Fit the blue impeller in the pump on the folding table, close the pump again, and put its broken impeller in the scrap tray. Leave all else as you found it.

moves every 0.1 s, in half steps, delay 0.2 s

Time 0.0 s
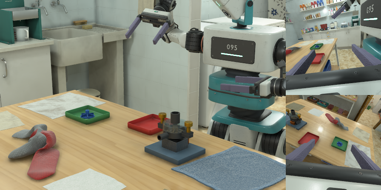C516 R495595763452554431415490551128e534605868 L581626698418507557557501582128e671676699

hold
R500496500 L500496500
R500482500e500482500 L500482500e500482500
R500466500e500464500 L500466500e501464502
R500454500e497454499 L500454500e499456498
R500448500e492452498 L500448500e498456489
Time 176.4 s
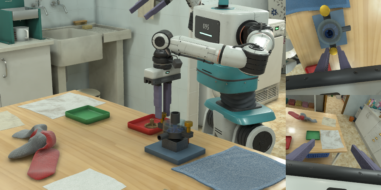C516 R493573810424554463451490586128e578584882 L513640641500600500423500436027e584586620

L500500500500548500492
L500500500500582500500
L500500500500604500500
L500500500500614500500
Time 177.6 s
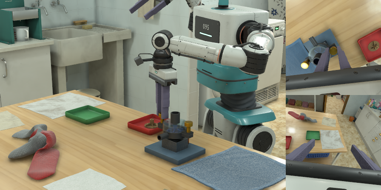C516 R493573810424554463451490586128e578584882 L513641641500600500473500596026e584586620

L500500500500618500500
L500500500500618500500
L500500500502620499500
L500500500502620499500e502492499
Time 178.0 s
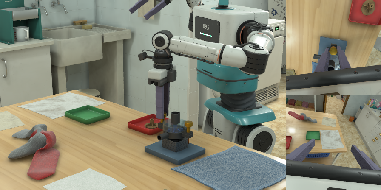C516 R493573810424554463451490586128e578584882 L513641641500600500558500582026e584586620

L500500500502618499500
L500500500502618499500
L500500500500620500500
L500500500500620500500
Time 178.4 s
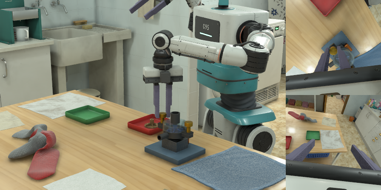C516 R493573810424554463451490586128e578584882 L513641641500600500600500506026e585585620

L500500500500620500500
L500500500500614500500
L500500500500602500500
L500500500500580500500
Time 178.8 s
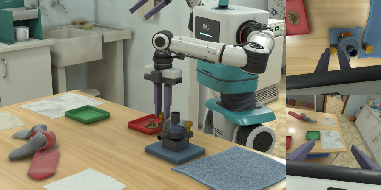C516 R493573810424554463451490586128e578584882 L513641641500600500559500420026e585586620

L500500500500542500500
hold
hold
L500500500500500500510
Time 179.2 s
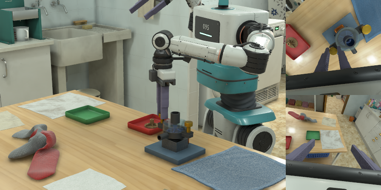C516 R493573810424554463451490586128e578584882 L513641641500600500526500404026e585586620

hold
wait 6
L500500500500498500500
L500500500500470500500
L500500500500434500500e502492499
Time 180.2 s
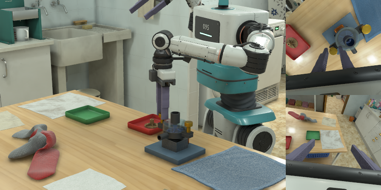C516 R493573810424554463451490586128e578584882 L513641641500600500526500404036e585586620

L500500500499406498500
L500498500500390500500
L500500500500382500500
L502500499500380500500
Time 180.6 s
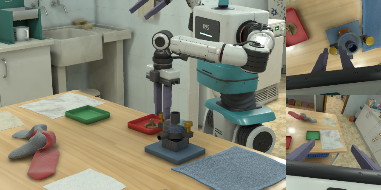C516 R493573810424554463451490586128e578584882 L513641641500600500564500424036e584585620

L500500500500382500500
L500500500500382500500
L500500500500380500500
L500500500500380500500
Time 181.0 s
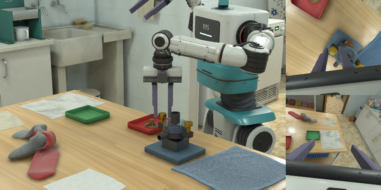C516 R493573810424554463451490586128e578584882 L513641641500600500599500513036e584586620

L500500500498382501500
L500500500498382501500e502492499
L501500502500382500500
L500498500500380500500
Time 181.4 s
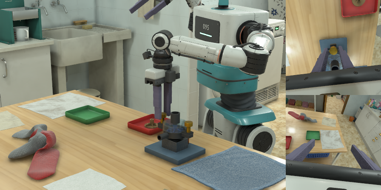C516 R493573810424554463451490586128e578584882 L513641641500600500561500579036e584586620

L500500500500380500500
L500500500500382500500
L500500500500382500500
L500500500498380501500
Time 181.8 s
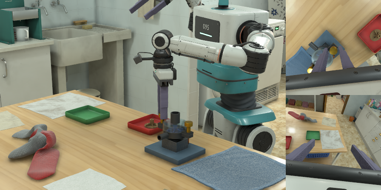C516 R493573810424554463451490586128e578584882 L513640641500600500477500597036e584586620

L500500500498380501500
L500500500500382500500
L500500500502382499500
L500500500500382500500e500498500
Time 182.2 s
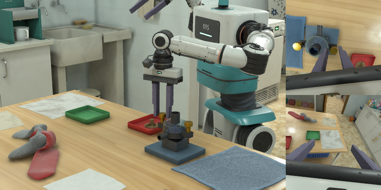C516 R493573810424554463451490586128e578584882 L513640641500600500410500543036e585586620

L500500500499390498500
L500498500500404500484
L500500500500440500500
L500500500500476500500
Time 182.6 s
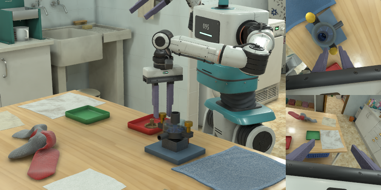C516 R493573810424554463451490586128e578584882 L513640641500600500409500459036e584586620

hold
hold
hold
L500500500500504500492
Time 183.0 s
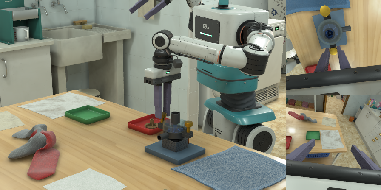C516 R493573810424554463451490586128e578584882 L513640641500600500423500436026e584587620

L500500500500532500500
L500500500500568500500
L500500500500596500500
L500500500500612500500
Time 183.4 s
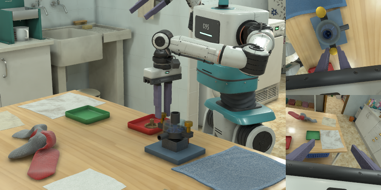C516 R493573810424554463451490586128e578584882 L513640641500600500414500450026e584587620

L500500500500618500500
L501500502500618500500e502494499
L501500502500618500500
L501500502502620499500
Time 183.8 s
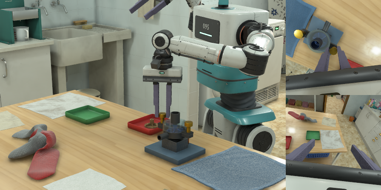C516 R493573810424554463451490586128e578584882 L513640641500600500405500530026e584587620

L501500502502620499500
L501500502500620500500
L501500502500620500500
L502500499500618500500
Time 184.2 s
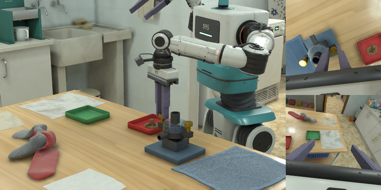C516 R493573810424554463451490586128e578584882 L513640641500600500463500593026e584586620

L502500499500618500500e502494499
L502500499500618500500
L502500499499620498500
L502500499499620498500
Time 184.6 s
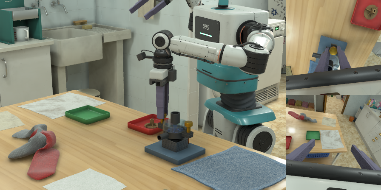C516 R493573810424554463451490586128e578584882 L513640641500600500549500587026e585586620

L502500499500618500500
L502500499502618499500
L502500499500610500500
L502500499499600498500
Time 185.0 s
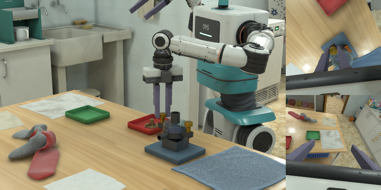C516 R493573810424554463451490586128e578584882 L513640641500600500599500516026e585586620

L500500500499598498500e500494500
L500500500500600500500
L500500500500594500500
L500500500500584500500
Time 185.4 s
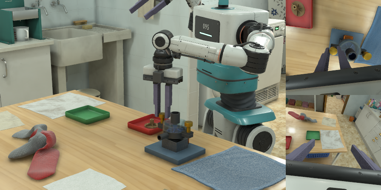C516 R493573810424554463451490586128e578584882 L513640641500600500582500443026e585585620

L500500500500572500500
L500500500500560500500
L500500500500538500500
hold
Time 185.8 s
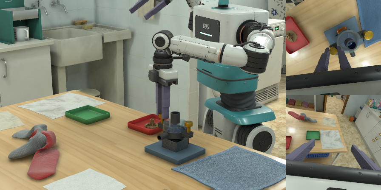C516 R493573810424554463451490586128e578584882 L513640641500600500537500407027e585585620

hold
L500500500500502500513
hold
hold
hold
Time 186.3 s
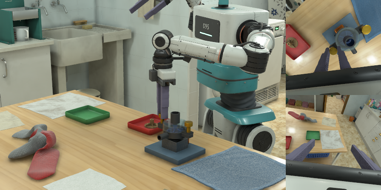C516 R493573810424554463451490586128e578584882 L513640641500600500527500404026e585585620

hold
hold
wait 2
L500482500
L500464500500500500503
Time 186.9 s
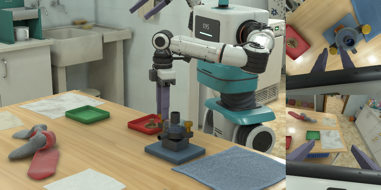C516 R493573810424554463451490586128e578584882 L513640641500600500526500404039e585585620

L500452500498498501500
L500448500498492504530
L504438502494470513500
L512430507491448523540
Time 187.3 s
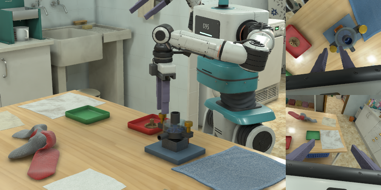C516 R493573810424554463451490586128e578584882 L513634641500600500527500404039e584583620

L522424512491436530530
L530426516495434532500e553472489
L531438518499442532500e549478492
L528448517501452528500
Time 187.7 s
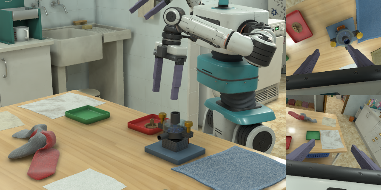C516 R493573810424554463451490586128e578584882 L517617643482598490562503422099e593577618

L519462511501464521500
L512476507502476513500
L507488503
L503496501501498502500
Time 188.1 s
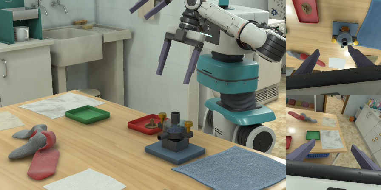C516 R493573810424554463451490586128e578584882 L522607646469593483581516444099e598575617

hold
hold
hold
hold
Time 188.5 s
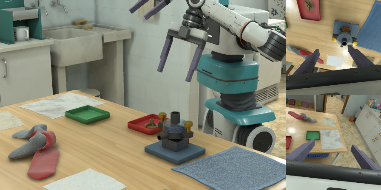C516 R493573810424554463451490586128e578584882 L523606646467593482583519448099e599574617

hold
hold
hold
hold
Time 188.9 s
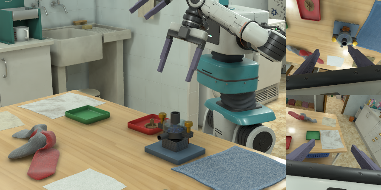C516 R493573810424554463451490586128e578584882 L522606646467593482583519448099e599574617

hold
hold
hold
hold
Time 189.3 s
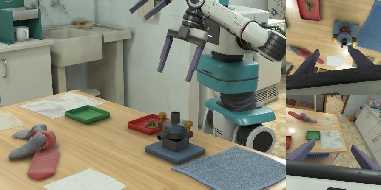C516 R493573810424554463451490586128e578584882 L522606646467593482583519448099e599574617

done
